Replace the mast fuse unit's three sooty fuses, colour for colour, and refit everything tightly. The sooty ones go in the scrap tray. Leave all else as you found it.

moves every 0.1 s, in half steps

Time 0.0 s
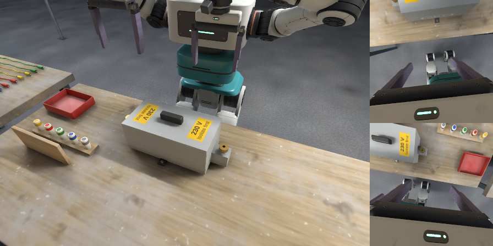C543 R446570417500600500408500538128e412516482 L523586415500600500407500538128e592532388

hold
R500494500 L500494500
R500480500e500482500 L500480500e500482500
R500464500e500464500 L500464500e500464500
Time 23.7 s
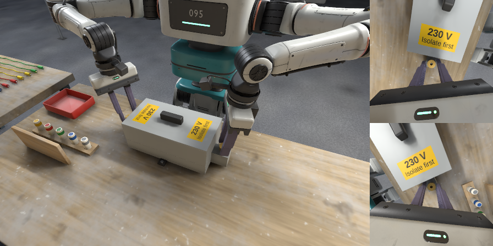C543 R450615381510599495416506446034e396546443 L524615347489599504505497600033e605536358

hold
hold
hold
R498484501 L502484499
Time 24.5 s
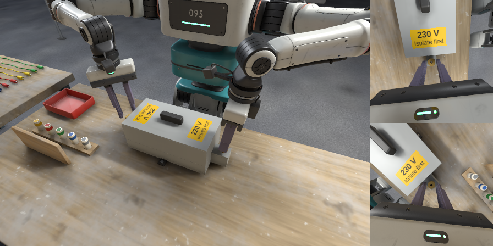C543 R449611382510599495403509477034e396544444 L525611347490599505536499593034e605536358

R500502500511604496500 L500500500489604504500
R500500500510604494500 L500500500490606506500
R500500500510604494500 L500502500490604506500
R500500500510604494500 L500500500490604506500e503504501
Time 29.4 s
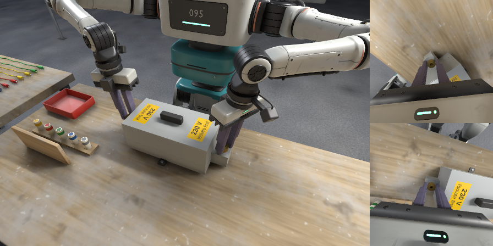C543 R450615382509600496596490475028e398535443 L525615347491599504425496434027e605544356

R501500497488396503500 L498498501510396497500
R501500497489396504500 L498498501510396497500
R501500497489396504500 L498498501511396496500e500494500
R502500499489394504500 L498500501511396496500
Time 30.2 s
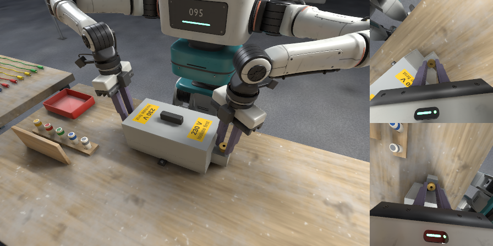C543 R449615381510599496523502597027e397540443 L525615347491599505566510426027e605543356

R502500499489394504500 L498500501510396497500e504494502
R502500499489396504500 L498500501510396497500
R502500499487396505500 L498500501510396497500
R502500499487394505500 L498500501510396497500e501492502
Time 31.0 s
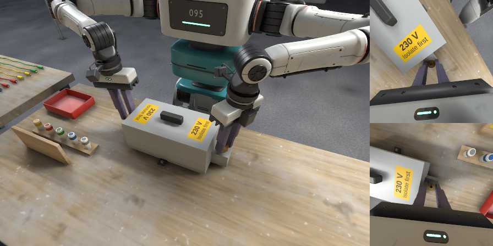C543 R450614381510599496403510521027e396542443 L524615348490599505573504568026e605540357

R500500500489396504500 L499498498510396497500e501492502
R500500500489394504500 L499500498510396497500
R500500500490402503510 L499500498509402495508
R500502500495440503507 L500500500507438496500
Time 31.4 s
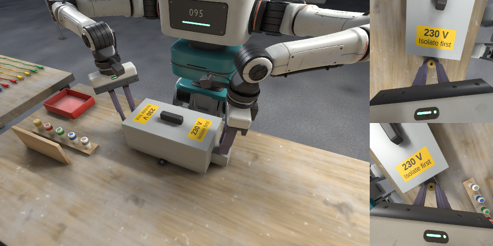C543 R450614381510599495411507455027e396545443 L524615347490599504515498599026e605539357

R500502500498478501500
hold
hold
R500500500 L500500500500500500500
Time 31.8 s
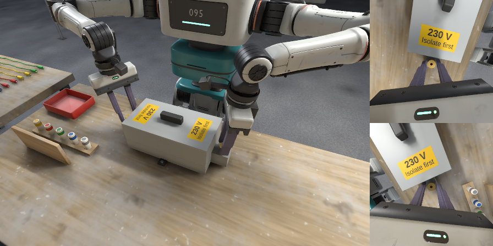C543 R450614381510599495416506446037e396545443 L524615347490599504506496600034e605539357

hold
hold
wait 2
R498484501 L502484499
R497472502500508500500 L503472498500508500500
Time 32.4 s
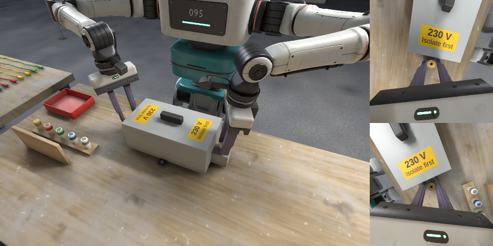C543 R450613381510599495416506447034e396544443 L524613347490599504506496600034e605539357

R497478502503544498500e500480504 L503478498497544502500
R500492500509582495500e501484502 L503492501493582504500
R500500500511600496500e502490499 L500500500491600505500
R500500500511604496500 L500502500489604504500
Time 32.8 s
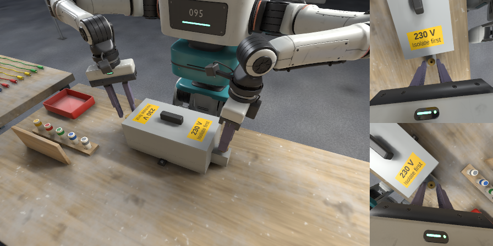C543 R449610381510599495401510496034e396541444 L525610347490599505554501584034e606539357

R500500500510606494500 L500500500489604504500e500500500
R500500500510606494500 L500500500490604506500
R500500500510604494500e501488502 L498500501490604506500
R500500500511604496500 L500500500489604504500
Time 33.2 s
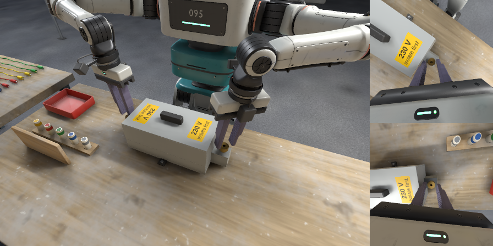C543 R449611382510599495422511561034e396540444 L525610347490599505595509530034e606540357

R500500500511604496500 L500500500490606503500
R500500500510604494500 L500500500491606505500
R500500500509604495500e501486502 L500500500490604506500e504502502
R500500500510606497500 L500500500490604506500
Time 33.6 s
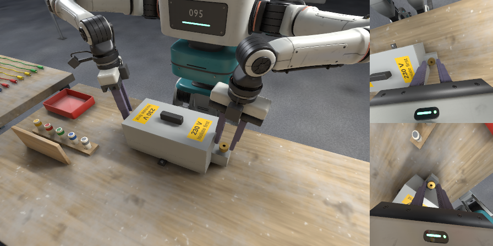C543 R449611382510599495498505600034e397537444 L525610347490599505582511444034e606541357

R500500500511606496500 L500500500489604504500
R500500500510604494500 L500502500489604504500
R500500500510604494500e501486502 L500500500491604505500e501502502
R501500502510604494500 L500500500491604505500
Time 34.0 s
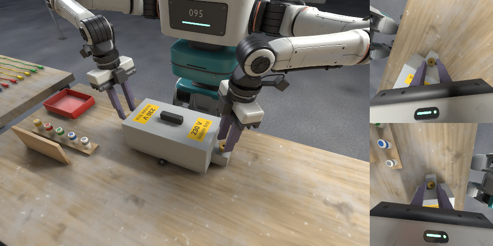C543 R449610382510599496570496571034e397535444 L525611347490599505518506402034e606542357

R500500500511604496500 L500500500490604506500
R500500500511604496500 L500500500489604504500
R500500500509604495500e504484502 L500500500489604504500
R500500500509606495500 L500500500490606503500e497498499
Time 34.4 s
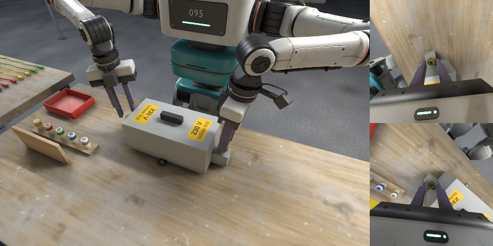C543 R449611382510599496599490500034e398532444 L525610347490599504443498418034e606544357

R500500500511606496500 L500500500490606503500
R500500500511604496500 L500500500491604505500
R500500500511604496500 L500500500490604506500
R500500500510604494500e504482502 L500500500490604506500
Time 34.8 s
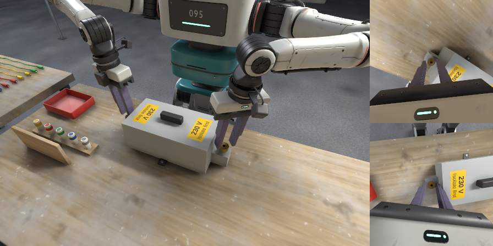C543 R449611382510599496569490428034e399530444 L525611347490599504402491483034e606545357

R500500500509604495500 L500500500489604504500
R500500500511604496500 L500500500489604504500
R500500500511604496500 L500500500490604503500e497498499
R500498500511604496500 L500500500490604503500
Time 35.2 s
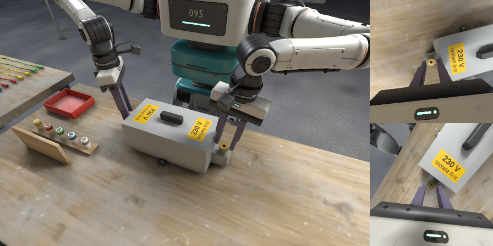C543 R449611381510599496507495400034e400526444 L525610347490599504414489550034e606545357

R500500500510606494500 L500500500490604506500
R502502499509598495500e509478499 L500504500491598505500
R502516499506560499500 L498516501494562501500
R503526498 L497526502
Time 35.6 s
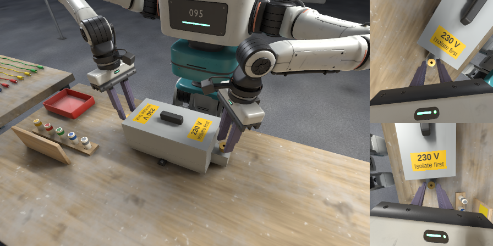C543 R449612381510599495437502422034e402522444 L525612347490599505472493596034e606547356

R502522499502504499500 L497520502
hold
L500500500
R500500500500498500488 L502500499500500500489
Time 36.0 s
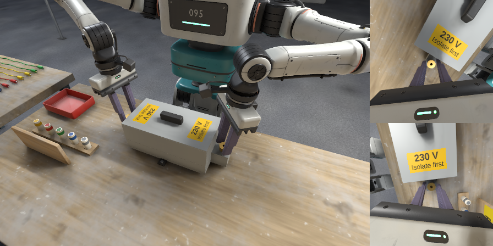C543 R450614381510599496436503424034e402524443 L524614348490599504473493596034e605548356

R500500500
L500500500
hold
hold
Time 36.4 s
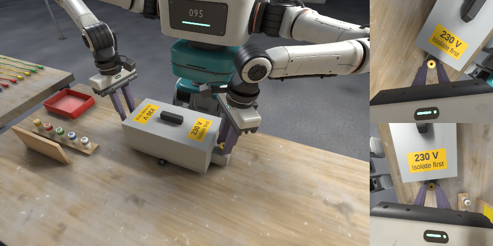C543 R450615381510599496436503423027e402524443 L524614347490599504473493596027e605548356

hold
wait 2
R500500500494456501500 L500500500504456500500
R500500500490412503500 L500500500508412498500
R500500500490398506500 L500500500511398496500e503492501
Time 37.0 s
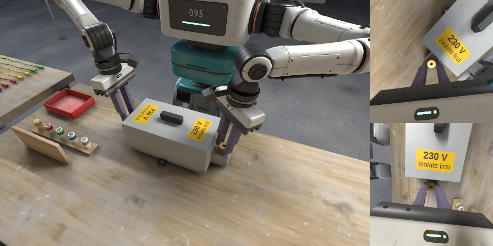C543 R450614381511599495464500407026e401526443 L524614347490599503444492582028e606548356

R500500500490396506500 L500500500514396496500
R500500500489396504500 L498500501512394497500
R500500500489396504500 L498500501510396497500
R500500500487394505500 L498500501510396497500e501492502
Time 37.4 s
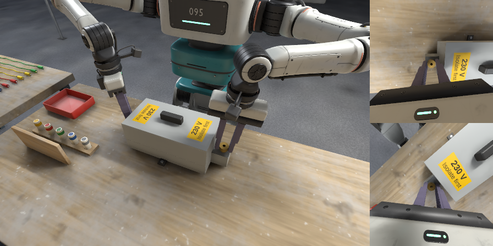C543 R450614381510599497540493409026e400529442 L525614347491599504402490518028e605547356

R500500500486394504500e496514505 L498500501511396496500
R500500500488396503500 L498500501511396496500
R500500500488396503500 L498500501510396497500
R499500498489396504500 L498500501510396497500
